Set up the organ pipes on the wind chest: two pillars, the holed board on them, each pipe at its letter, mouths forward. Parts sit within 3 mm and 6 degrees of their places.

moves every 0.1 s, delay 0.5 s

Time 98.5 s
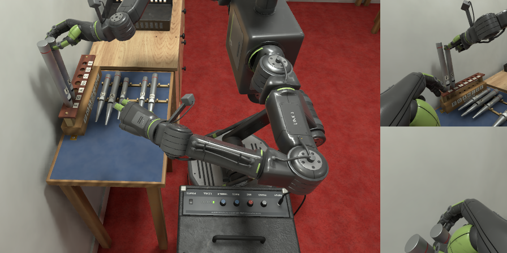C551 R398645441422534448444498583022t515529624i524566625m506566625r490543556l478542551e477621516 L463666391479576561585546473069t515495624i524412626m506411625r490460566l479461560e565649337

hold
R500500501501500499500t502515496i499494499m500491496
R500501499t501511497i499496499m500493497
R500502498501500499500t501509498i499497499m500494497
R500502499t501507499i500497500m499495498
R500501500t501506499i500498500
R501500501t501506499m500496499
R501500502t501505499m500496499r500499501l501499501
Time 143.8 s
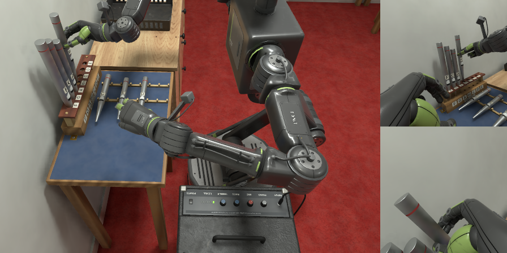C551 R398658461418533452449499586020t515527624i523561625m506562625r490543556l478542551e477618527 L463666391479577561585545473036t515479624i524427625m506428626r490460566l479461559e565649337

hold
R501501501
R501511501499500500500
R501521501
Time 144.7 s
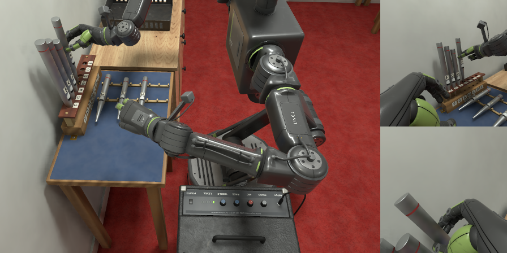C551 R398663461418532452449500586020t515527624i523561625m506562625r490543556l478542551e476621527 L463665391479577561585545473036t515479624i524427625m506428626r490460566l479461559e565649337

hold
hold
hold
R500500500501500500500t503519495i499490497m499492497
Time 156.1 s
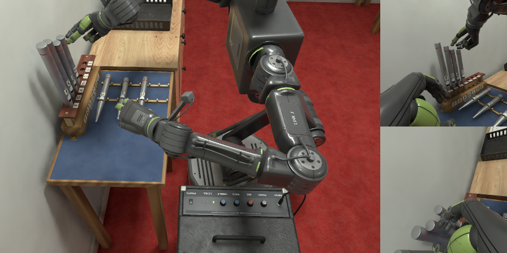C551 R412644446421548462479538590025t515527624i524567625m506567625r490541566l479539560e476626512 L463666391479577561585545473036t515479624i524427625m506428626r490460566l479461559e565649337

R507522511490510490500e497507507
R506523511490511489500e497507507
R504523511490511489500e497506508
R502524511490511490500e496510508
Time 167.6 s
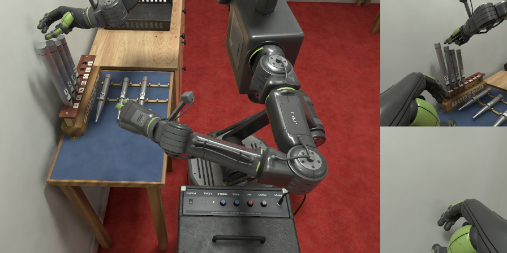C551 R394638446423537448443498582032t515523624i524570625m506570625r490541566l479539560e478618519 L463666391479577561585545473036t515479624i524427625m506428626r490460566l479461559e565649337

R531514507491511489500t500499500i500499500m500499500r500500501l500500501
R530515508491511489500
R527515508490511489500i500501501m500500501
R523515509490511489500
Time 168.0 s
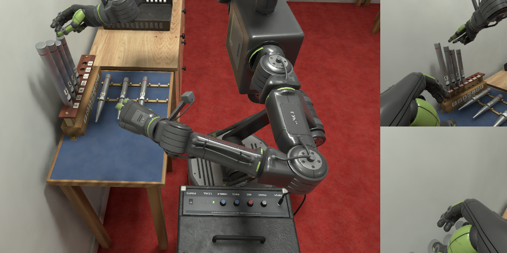C551 R407638448422540452453512587026t515527624i524568625m506568625r490540565l479539559e479615521 L463665391479577561585545473036t515479624i524427625m506428626r490460566l479461559e565649337

R519517508490511489500
R515519508490511489500e497507500
R511519508490511490500e499503501
R508519508490511490500e499502502
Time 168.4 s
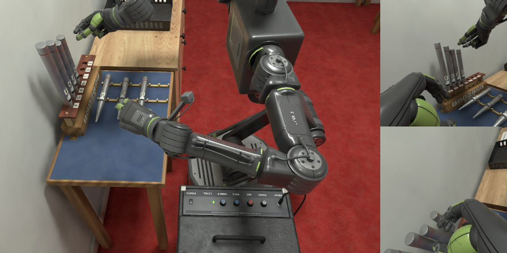C551 R418644451421545459469528591025t515527624i524567625m506567625r490540566l478539560e479615521 L463666391479577561585545473036t515479624i524427625m506428626r490460566l479461559e565649337

R504520508490511490500e497507502
R501522509490511489500
R499522509491511489500
R498522509491511490500
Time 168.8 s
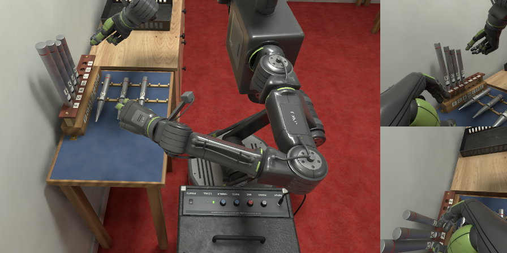C551 R427652454422552464490546588026t515526624i524567626m506567625r490540566l478539560e477618522 L463666391479577561585545473036t515479624i524427625m506428626r490460566l479461559e565649337

R497522509490511490500
R497522509490511490500
R498522509490511490500
R498522509490510490500
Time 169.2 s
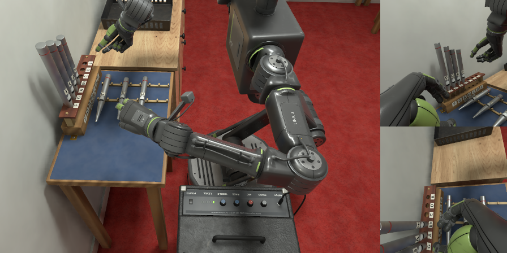C551 R429662458425558469513559580026t515526624i524567626m506567625r490540566l478539560e476621524 L463666391479577561585545473036t515479624i524427625m506428626r490460566l479461559e565649337

R497522509490510490500
R497523509491511490500
R497522509491511490500
R497522509490511490500
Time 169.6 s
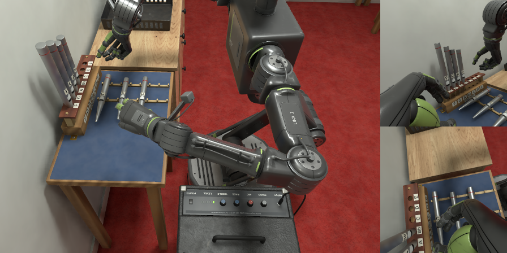C551 R427672461429565473535566567026t515526624i524567626m506567625r490540566l478539560e474629526 L463665391479577561585545473036t515479624i524427625m506428626r490460566l479461559e565649337

R498522509490511490500
R497523509490511490500
R497522510490511490500
R497523510490511490500
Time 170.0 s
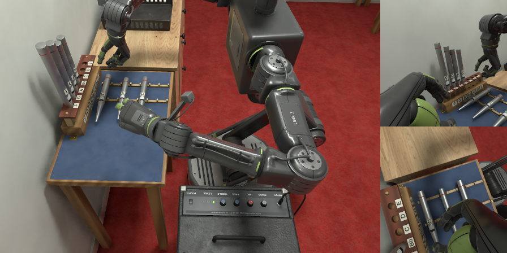C551 R426683465436572474555567550026t515526624i524567626m506567625r490540566l478539560e472637531 L463665392479577561585545473036t515479624i524427625m506428626r490460566l479461559e565649337

R497522509490511490500
R497523509491510491500
R496526508493508493500
R495529505495505496500
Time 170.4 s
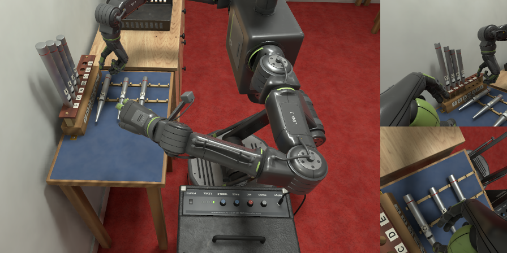C551 R425694468443578473572563529026t515526624i524567626m506567625r490540566l478539560e472645535 L463665391479577561585545473036t515479624i524427625m506428626r490460566l479461559e565649337

R494527503
R496521502
R498511501500500500500
hold
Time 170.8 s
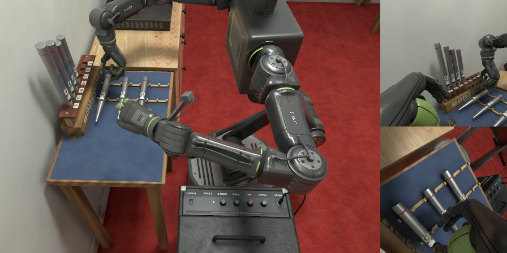C551 R423704472450582471584554507026t515526624i524567626m506567625r490540566l478539560e472653539 L463665391479577561585545473036t515479624i524427625m506428626r490460566l479461559e565649337

hold
hold
R501499501
hold
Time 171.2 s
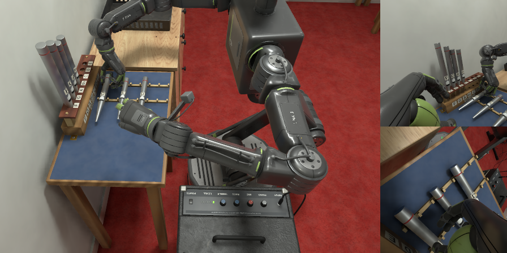C551 R421716473452582469586551501026t515526624i524567626m506567625r490540566l478539560e473660539 L463666391479577561585545473036t515479624i524427625m506428626r490460566l479461559e565649337

R501499500
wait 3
R497505500
R494510498
R494511497501500499500
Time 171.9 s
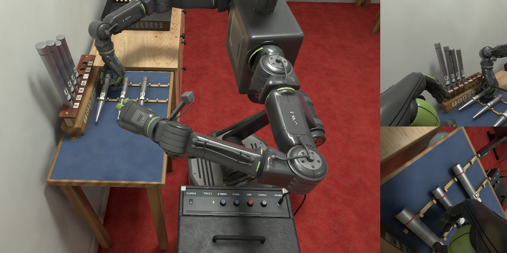C551 R421717473452582469586551501026t515526624i524567626m506567625r490540566l478539560e473660539 L463666391479577561585545473036t515479624i524427625m506428626r490460566l479461559e565649337

R495510497
R495509497
R496508498
R498504500
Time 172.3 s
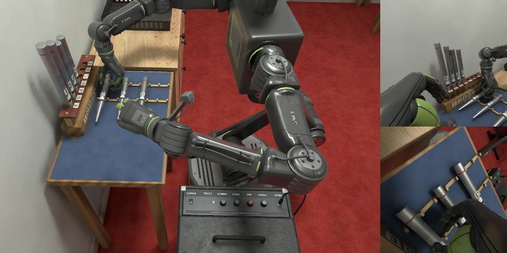C551 R420719472452582469586551501026t515526624i524567626m506567625r490540566l478539560e473661538 L463665392479577561585545473036t515479624i524427625m506428626r490460566l479461559e565649337

hold
R500501501i500501500
hold
Rt500505500i500495500m500495500
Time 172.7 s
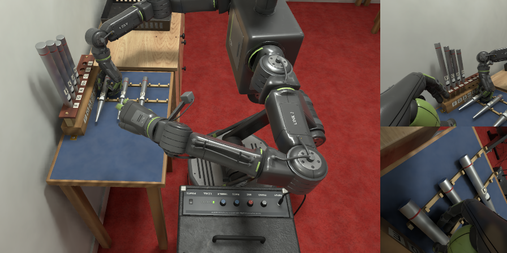C551 R417723470453583470587550501026t515526624i524567626m506567625r490540566l478539560e472663532 L463666391479577561585545473036t515479624i524427625m506428626r490460566l479461559e565649337

hold
Rt500499500m500494500
Rt500502500i500499500m500499500
Rt501511497i500496498m500497498r500500499l501500499
Rt502520495i499493498m500494497r500500497l501500497
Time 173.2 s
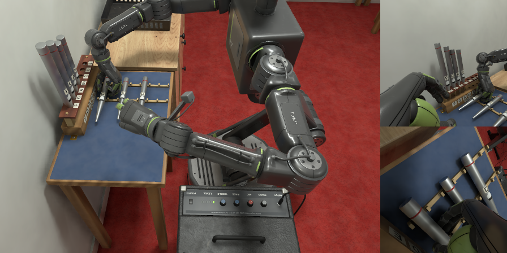C551 R417724470453583470587550501025t515526624i523566625m506567626r490540566l478539560e472663531 L463665391479577561585545473036t515479624i524427625m506428626r490460566l479461559e565649337

R501497501t502524492i499490497m500491496
R500487500502500501500t502522493r500500497l501500497
R500476500505500502500i498488496m499489496r500500497l501500497
R501474499507499507500r500500497
R502478499509497511500r500500497l500500498
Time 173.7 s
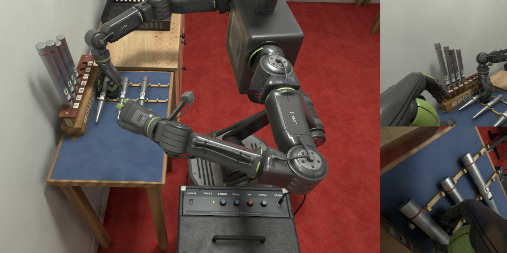C551 R417724470453583470587550501020t515528624i524562625m506563625r490540566l479539559e472663531 L463666391479577561585545473036t515479624i524427625m506428626r490460566l479461559e565649337

R502482500510496513500r500500497l500500498
R502483501510496515500
R502484501510496515500r500501498l500501498
R502483500510496515500
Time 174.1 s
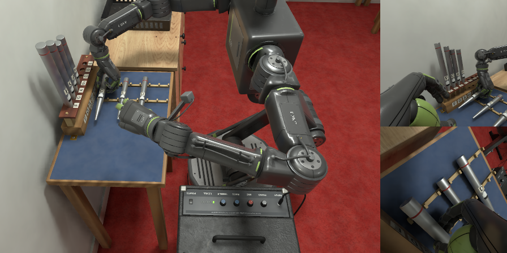C551 R416718470451583474585552504018t515530624i524562625m506563625r490540562l479539555e472660530 L463666391479577561585545473036t515479624i524427625m506428626r490460566l479461559e565649337

R502482500510495514500
R502481501511494513500r499501499l500501499
R502481501512494513500
R502480501512494512500
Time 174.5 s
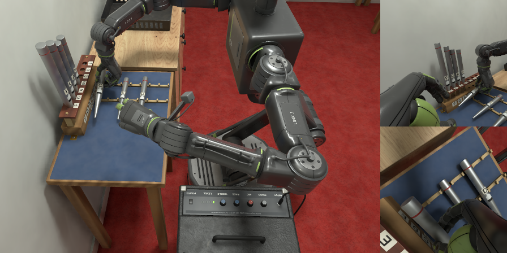C551 R416710470435574483572567518018t515529624i524562625m506563626r491540559l479539553e471654532 L463665391479577561585545473036t515479624i524427625m506428626r490460566l479461559e565649337

R501479501512493511500r500501499l500501499
R501479502512492511500
R501479502513492511500
R501479502513492511500
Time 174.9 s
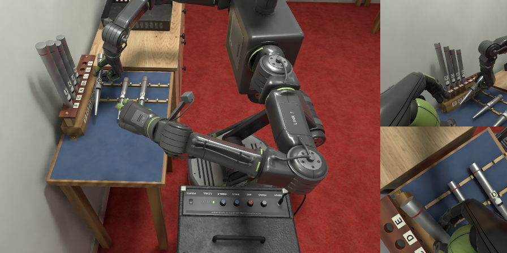C551 R416702470422561488554576535018t515529624i524562625m506563626r490541557l479541552e471647532 L463666391479577561585545473036t515479624i524427625m506428626r490460566l479461559e565649337

R500479502512492510500
R500479503512492510500
R500479503513491510500
R500480503513491509500
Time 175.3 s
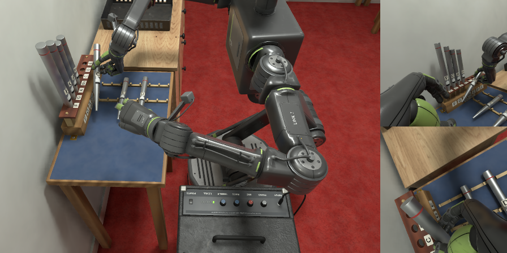C551 R416693471414549489536576554018t515529624i524562625m506563626r490542556l478542551e471641529 L463666391479577561585545473036t515479624i524427625m506428626r490460566l479461559e565649337

R500480503513490509500
R500480503513490509500
R499480503513490508500
R499480503513490507500
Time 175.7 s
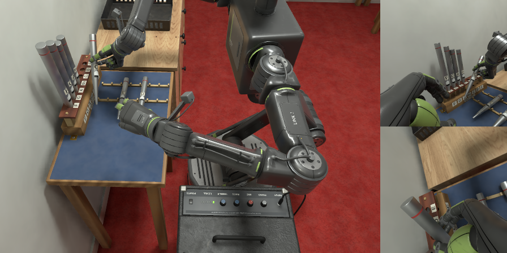C551 R415684471408537485516568572018t515529624i524562625m506563626r490542556l478542551e472634528 L463666391479577561585545473036t515479624i524427625m506428626r490460566l479461559e565649337

R499480503513490507500e506482503
R499481503513489506500
R499482503513489505500
R499482503514489505500
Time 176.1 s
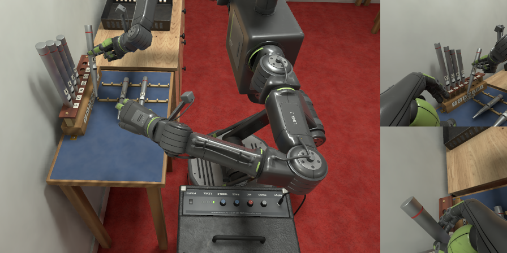C551 R414674471407528477493550586018t515529624i524562625m506563626r490542556l478542551e474626528 L463666391479577561585545473036t515479624i524427625m506428626r490460566l479461559e565649337

R499482503514488505500
R498482503513488504500
R493484502513489503500
R487488501513490503500
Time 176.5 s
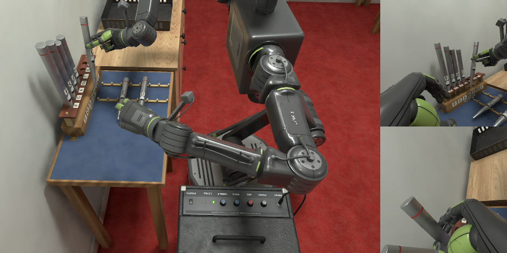C551 R414667472409526468477533592018t515529624i524562625m506563626r490542556l478542551e476621530 L463665391479577561585545473036t515479624i524427625m506428626r490460566l479461559e565649337

R477495500508492503500
R471501499504495502500
R475503499502498501500
R483502498
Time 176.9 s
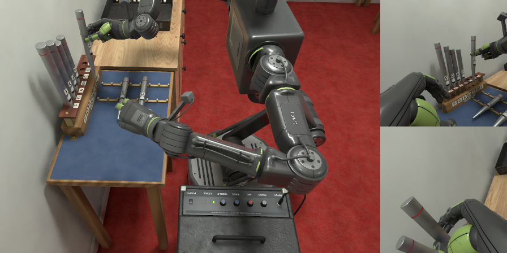C551 R412660472414528458459512591018t515529624i524562625m506563626r490542556l478542551e480615534 L463666392479577561585545473036t515479624i524427625m506428626r490460566l479461559e565649337

R493501499
hold
hold
hold
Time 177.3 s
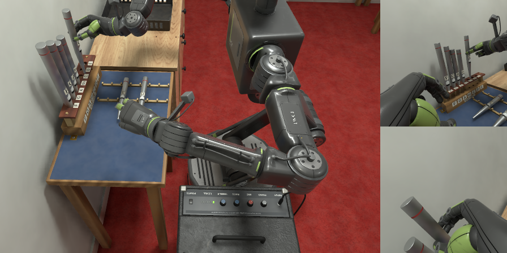C551 R402659471418531452450500587018t515529624i524562625m506563626r490542556l478542551e480614536 L463666391479577560585545473036t515479624i524427625m506428626r490460566l479461559e565649337

R499500501500501500500
R498501500501502499500
R499502500501502499500
R501503500e500499494
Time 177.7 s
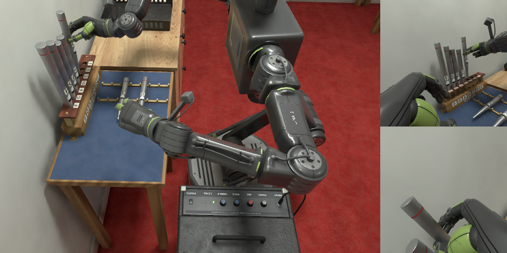C551 R399660471418531452450500586018t515529624i524562625m506563626r490542556l478542551e479616534 L463666391479577561585545473036t515479624i524427625m506428626r490460566l479461559e565649337

R501506501
R501507502
R501505502
hold
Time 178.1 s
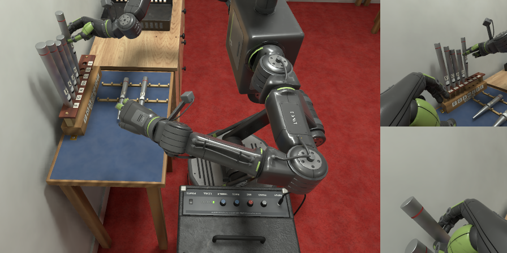C551 R398660470417532454451499587018t515529624i524562625m506563626r490542556l478542551e478617533 L463666391479577561585545473036t515479624i524427625m506428626r490460566l479461559e565649337

hold
R502510501
R502522501
R501528501e492520497
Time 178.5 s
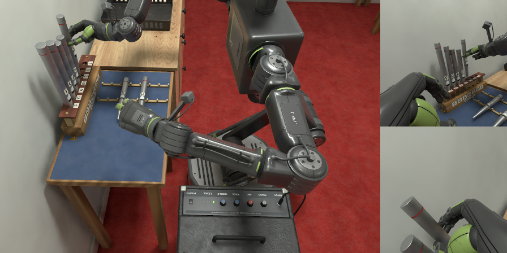C551 R398664470417532455452499588018t515529624i524562625m506563626r490542556l478542551e478617531 L463666391479577561585545473036t515479624i524427625m506428626r490460566l479461559e565649337

R500525501501500500500e491525501
R501519501
R501511502
R501504501
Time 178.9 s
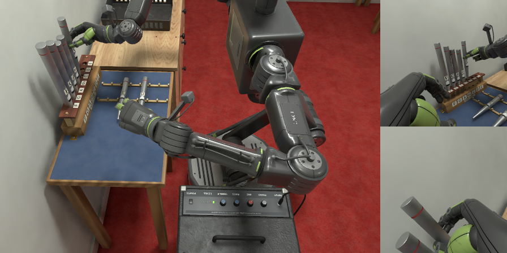C551 R398667470417532455452499588018t515529624i524562625m506563626r490542556l478542551e477619531 L463665391479577561585545473036t515479624i524427625m506428626r490460566l479461559e565649337

hold
hold
R501499501
hold
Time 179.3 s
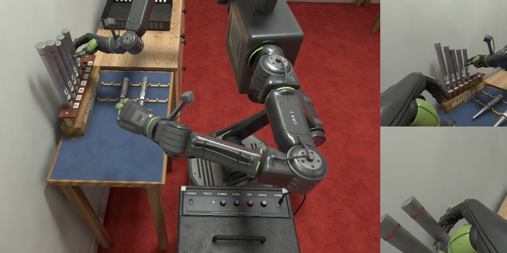C551 R398677470417532455452499588018t515529624i524562625m506563626r490542556l478542551e474627531 L462666392479577560585545473036t515479624i524427625m506428626r490460566l479461559e565649337

R501500501t503517495i499490497m500491496r500501499
R501501500t502513497i499492498m500493497
R500502500501500499500t502510497i499494498m500494497
R500502500t501509498m500495498
R500502501t501508498i499495498m500496498
R500502501t501508498i499496499m500497499r500500501l500500501
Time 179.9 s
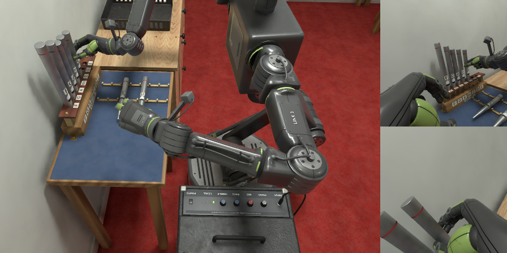C551 R398678470417532455452499588018t515529624i524562625m506563626r490542556l478542551e474628531 L463666391479577561585545473036t515479624i524427625m506428626r490460566l479461559e565649337

R500501501500500500500t501507498i499497499m500498499
Rr500499502l501499502
Rt501506499
Rr500499502l501499502
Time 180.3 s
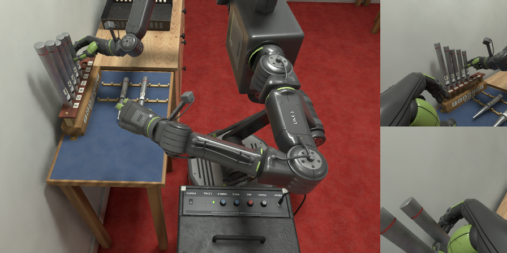C551 R398680470417534455452498587019t515528625i524562625m507562625r490543555l478542550e474629530 L463666391479577561585545473036t515479624i524427625m506428626r490460566l479461559e565649337

hold
Rt500504500i500498500m500499500
Rt500501500i500499500m500499500r500500499l500500499
Rt500498500i500502500m500502500
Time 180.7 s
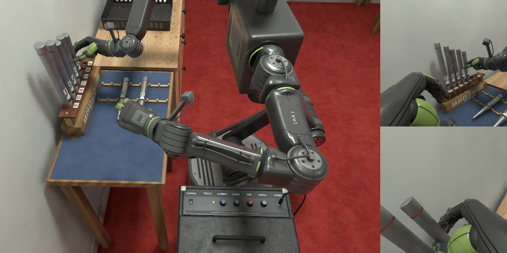C551 R398680470417534455452498587020t516528624i523562625m507563625r490542557l478541552e473630530 L463665391479577561585545473036t515479624i524427625m506428626r490460566l479461559e565649337

Rt500496500i500504500m500504500
hold
Rt500499500i500504500m500504500r500500501l500500501
Rr500498503l500500503
Rr500497504l500499503
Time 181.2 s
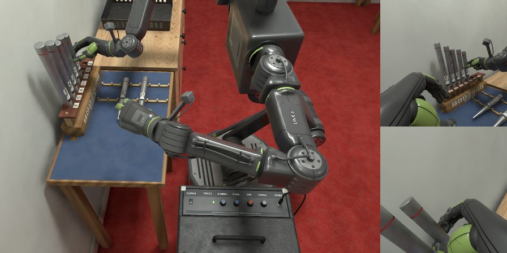C551 R398680470417534455452498587021t516527625i524563626m507563625r490542558l479541553e473630530 L463666391479577561585545473036t515479624i524427625m506428626r490460566l479461559e565649337

R502498502t499501500r500499505
R504497503m499500500l501498503
R508494505r500501503
R513491508l501499502
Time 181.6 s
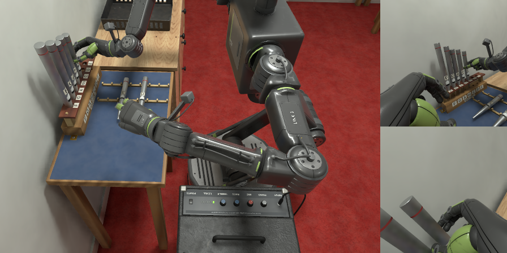C551 R398680470417534455452498587029t516524625i523567626m507568625r490541558l478540553e473630530 L463666391479577561585545473036t515479624i524427625m506428626r490460566l479461559e565649337

R517491509499501499500r500500502l500500502
R518495508497504497500
R518500504494506494500
R518505501491508491500l500501501
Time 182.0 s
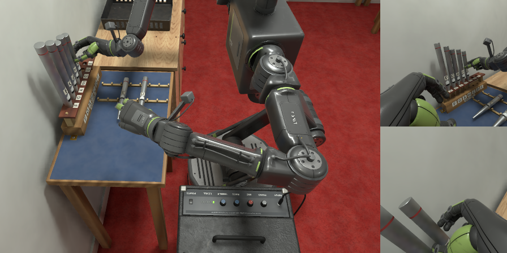C551 R399680470417534455452498588029t515525625i523568625m506569625r491540564l479539557e474629530 L463666391479577561585545473036t515479624i524427625m506428626r490460566l479461559e565649337

R519507500490510490500
R519508500490511490500
R518508500489511490500
R518508500489511489500
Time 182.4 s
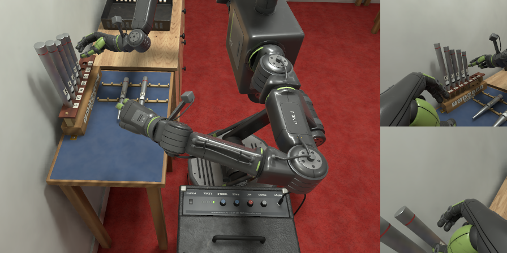C551 R406677473417535457455502589029t515525625i523568625m506569625r491540566l479538559e475626534 L463665392479577561585545473036t515479624i524427625m506428626r490460566l479461559e565649337

R518507500490511489500
R518507499490510490500
R518508499489510490500
R518508500489511490500
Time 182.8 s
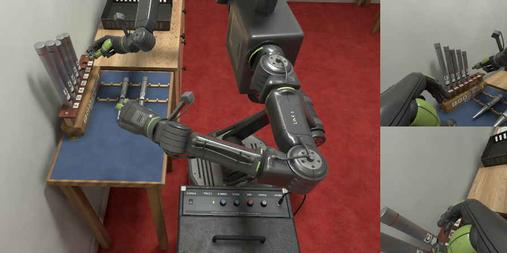C551 R414681473416541464471522593029t515525625i523568625m506569625r491540566l479539560e474627533 L463666391479577561585545473036t515479624i524427625m506428626r490460566l479461559e565649337

R518507501489511490500
R518508501490510489500
R518508500490510489500
R518508500489511490500
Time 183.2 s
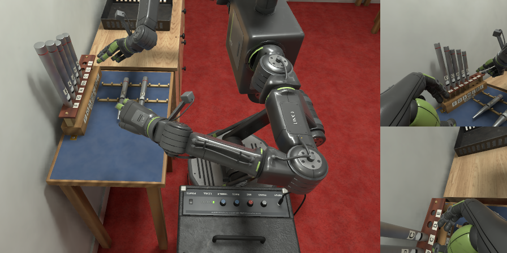C551 R421685473418549471491540591029t515525625i523568625m506569625r491540566l479539560e474630533 L463666391479577561585545473036t515479624i524427625m506428626r490460566l479461559e565649337

R517507501489511490500
R517507501490510490500e500505505
R518507500490510490500
R518507500489511490500
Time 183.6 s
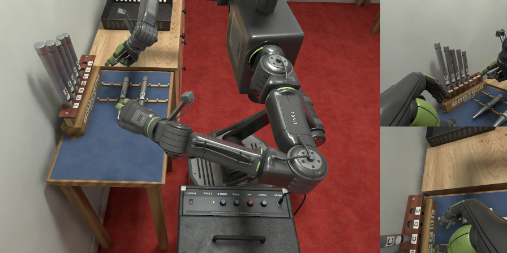C551 R429689473422558475513553584029t515525625i523568625m506569625r491540566l479539560e473634534 L463665391479577561585545473036t515479624i524427625m506428626r490460566l479461559e565649337

R517508501489511489500
R517508501489510489500
R517507501490510490500
R518508501490510490500
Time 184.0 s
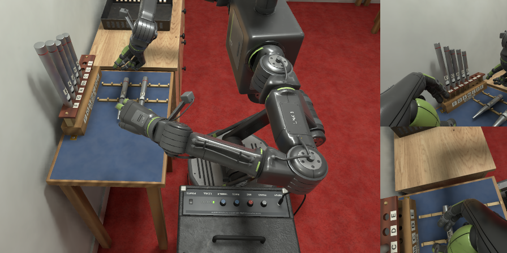C551 R437693473428566478535562570029t515525625i523568625m506569625r491540566l479539560e473637536 L463666392479577561585545473036t515479624i524427625m506428626r490460566l479461559e565649337

R518508501489511490500
R517508501489511490500
R517508501489510489500
R517508501490510489500
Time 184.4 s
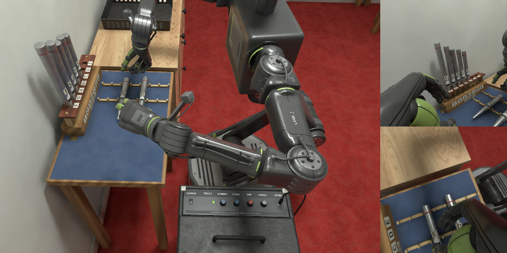C551 R445697473435573478555565552029t515525625i523568625m506569625r491540566l479539560e473641540 L463665391479577561585545473036t515479624i524427625m506428626r490460566l479461559e565649337

R517508501490511490500
R518508501489511490500
R515511502490509491500
R509518502492507493500
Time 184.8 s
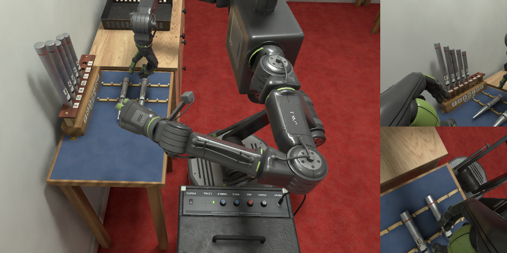C551 R452701472443579476572562531029t515525625i523568625m506569625r491540566l479539560e473647545 L463665391479577561585545473036t515479624i524427625m506428626r490460566l479461559e565649337

R503524501495505495500
R498524501
R497519501
R499509501
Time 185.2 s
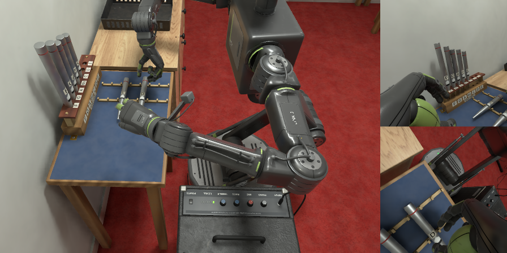C551 R460705472452583472585552509029t515525625i523568625m506569625r491540566l479539560e476653552 L463666391479577561585545473036t515479624i524427625m506428626r490460566l479461559e565649337

hold
hold
hold
R497504499t500504499i500499500m500499500
